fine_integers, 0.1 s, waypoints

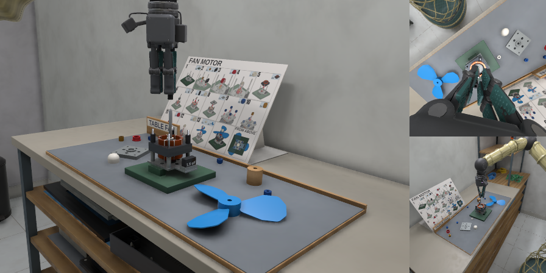R 700 -146 225, 1 0 -100, 90 43 1, 11. Camera 52 -647 326, 83 50 -26, 52 -85 3
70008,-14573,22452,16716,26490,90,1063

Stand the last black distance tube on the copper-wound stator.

68179,-15615,21499,16953,26408,3,769
